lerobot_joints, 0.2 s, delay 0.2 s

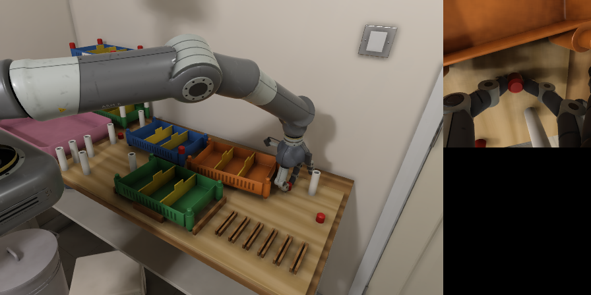R joints 41 79 30 48 -49 60 -22, 737 -365 839, 14 -3 -99, 97 -18 14, 20, tips 0 -25 175, 30 106 171, 0 19 177, -30 102 173. Torso joints 855. Camera -60 -571 1422, 74 45 -50, 53 -85 3
{"j1.pos": 41.2, "j2.pos": 78.6, "j3.pos": 29.6, "j4.pos": 48.4, "j5.pos": -49.5, "j6.pos": 60.3, "j7.pos": -22.3, "grip.pos": 13, "thumb_x.pos": 0.0, "thumb_y.pos": -24.7, "thumb_z.pos": 175.1, "index_x.pos": 30.3, "index_y.pos": 106.5, "index_z.pos": 171.0, "middle_x.pos": 0.0, "middle_y.pos": 18.7, "middle_z.pos": 176.7, "ring_x.pos": -30.3, "ring_y.pos": 102.4, "ring_z.pos": 172.8, "t1.pos": 855.1}

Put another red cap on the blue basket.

{"j1.pos": 41.5, "j2.pos": 76.6, "j3.pos": 29.6, "j4.pos": 50.1, "j5.pos": -49.2, "j6.pos": 60.6, "j7.pos": -22.1, "grip.pos": 3, "thumb_x.pos": 0.0, "thumb_y.pos": -18.6, "thumb_z.pos": 173.4, "index_x.pos": 30.3, "index_y.pos": 101.9, "index_z.pos": 173.9, "middle_x.pos": 0.0, "middle_y.pos": 9.7, "middle_z.pos": 173.7, "ring_x.pos": -30.3, "ring_y.pos": 95.3, "ring_z.pos": 176.0, "t1.pos": 855.1}
